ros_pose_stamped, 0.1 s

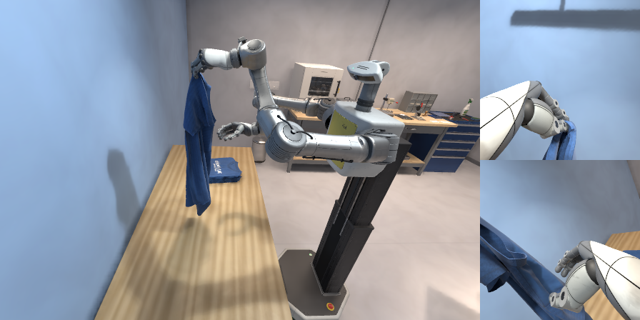R 664 -61 535, 79 52 -33, 56 -83 0, 40, tips 14 22 134, 25 78 135, 7 78 135, -11 79 131. L 776 11 833, 63 -49 -60, -76 -55 -34, 0, tips 17 -41 136, 25 -53 135, 6 -52 136, -11 -52 132. Base. Camera 666 902 963, -8 -86 -50, -100 5 7
right_pose: {position: {x: 0.6642, y: -0.0605, z: 0.5345}, orientation: {x: -0.780, y: -0.238, z: -0.554, w: 0.166}}
right_gripper: {position: 0.0399}
right_thumb: {thumb_x: 0.0139, thumb_y: 0.0223, thumb_z: 0.1340}
right_index: {index_x: 0.0250, index_y: 0.0785, index_z: 0.1354}
right_middle: {middle_x: 0.0067, middle_y: 0.0784, middle_z: 0.1354}
right_ring: {ring_x: -0.0111, ring_y: 0.0793, ring_z: 0.1314}
left_pose: {position: {x: 0.7756, y: 0.0107, z: 0.8327}, orientation: {x: 0.760, y: -0.473, z: 0.442, w: 0.049}}
left_gripper: {position: 0.0000}
left_thumb: {thumb_x: 0.0168, thumb_y: -0.0410, thumb_z: 0.1355}
left_index: {index_x: 0.0251, index_y: -0.0532, index_z: 0.1354}
left_middle: {middle_x: 0.0064, middle_y: -0.0524, middle_z: 0.1360}
left_ring: {ring_x: -0.0111, ring_y: -0.0515, ring_z: 0.1315}
base: {forward: 0.0000, left: 0.0000, turn_left: 0.000}

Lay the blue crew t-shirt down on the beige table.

right_pose: {position: {x: 0.6683, y: -0.0515, z: 0.5284}, orientation: {x: -0.784, y: -0.231, z: -0.554, w: 0.161}}
right_gripper: {position: 0.0401}
right_thumb: {thumb_x: 0.0137, thumb_y: 0.0225, thumb_z: 0.1339}
right_index: {index_x: 0.0250, index_y: 0.0783, index_z: 0.1354}
right_ring: {ring_x: -0.0111, ring_y: 0.0786, ring_z: 0.1317}
left_pose: {position: {x: 0.7759, y: 0.0126, z: 0.8336}, orientation: {x: 0.760, y: -0.473, z: 0.443, w: 0.049}}
left_thumb: {thumb_x: 0.0217, thumb_y: -0.0781, thumb_z: 0.1178}
left_index: {index_x: 0.0197, index_y: -0.0334, index_z: 0.1265}
left_middle: {middle_x: 0.0060, middle_y: -0.0424, middle_z: 0.1306}
base: {forward: 0.0001, left: -0.0002, turn_left: 0.000}
